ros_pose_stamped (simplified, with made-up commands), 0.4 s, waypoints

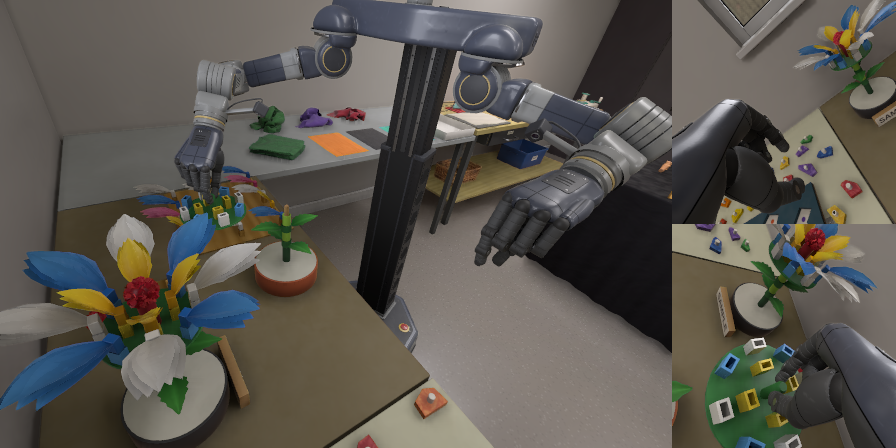R 565 -158 261, 1 0 -100, 89 45 1, 2, tips 15 35 124, 16 59 125, 7 45 63, -10 42 56, -22 41 51. L 523 378 366, 31 -15 -94, -84 41 -35, 19, tips 15 -23 125, 15 -71 126, 7 -44 74, -10 -40 66, -21 -39 59. Base. Camera 925 376 625, -70 -43 -57, -57 82 9
right_pose: {position: {x: 0.5649, y: -0.1578, z: 0.2608}, orientation: {x: 0.523, y: 0.852, z: 0.003, w: 0.001}}
right_gripper: {position: 0.0018}
right_thumb: {thumb_x: 0.0150, thumb_y: 0.0351, thumb_z: 0.1239}
right_index: {index_x: 0.0161, index_y: 0.0589, index_z: 0.1251}
right_middle: {middle_x: 0.0065, middle_y: 0.0449, middle_z: 0.0627}
right_ring: {ring_x: -0.0099, ring_y: 0.0420, ring_z: 0.0563}
right_little: {little_x: -0.0218, little_y: 0.0414, little_z: 0.0510}
left_pose: {position: {x: 0.5228, y: 0.3782, z: 0.3656}, orientation: {x: -0.523, y: 0.834, z: -0.149, w: 0.093}}
left_gripper: {position: 0.0192}
left_thumb: {thumb_x: 0.0154, thumb_y: -0.0229, thumb_z: 0.1248}
left_index: {index_x: 0.0152, index_y: -0.0706, index_z: 0.1258}
left_middle: {middle_x: 0.0066, middle_y: -0.0438, middle_z: 0.0745}
left_ring: {ring_x: -0.0097, ring_y: -0.0405, ring_z: 0.0657}
left_little: {little_x: -0.0211, little_y: -0.0389, little_z: 0.0592}
base: {forward: 0.0000, left: 0.0000, turn_left: 0.000}

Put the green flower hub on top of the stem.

right_pose: {position: {x: 0.5000, y: -0.1106, z: 0.3089}, orientation: {x: 0.477, y: 0.879, z: -0.001, w: -0.001}}
right_gripper: {position: 0.0007}
right_thumb: {thumb_x: 0.0159, thumb_y: 0.0444, thumb_z: 0.1213}
right_index: {index_x: 0.0172, index_y: 0.0498, index_z: 0.1222}
right_middle: {middle_x: 0.0065, middle_y: 0.0443, middle_z: 0.0630}
right_ring: {ring_x: -0.0100, ring_y: 0.0421, ring_z: 0.0562}
right_little: {little_x: -0.0214, little_y: 0.0414, little_z: 0.0510}
left_pose: {position: {x: 0.5227, y: 0.3784, z: 0.3656}, orientation: {x: -0.521, y: 0.835, z: -0.150, w: 0.090}}
left_gripper: {position: 0.0187}
left_thumb: {thumb_x: 0.0154, thumb_y: -0.0231, thumb_z: 0.1248}
left_index: {index_x: 0.0152, index_y: -0.0704, index_z: 0.1258}
left_middle: {middle_x: 0.0066, middle_y: -0.0439, middle_z: 0.0746}
left_ring: {ring_x: -0.0098, ring_y: -0.0415, ring_z: 0.0653}
left_little: {little_x: -0.0209, little_y: -0.0390, little_z: 0.0592}
base: {forward: -0.0001, left: 0.0001, turn_left: 0.000}
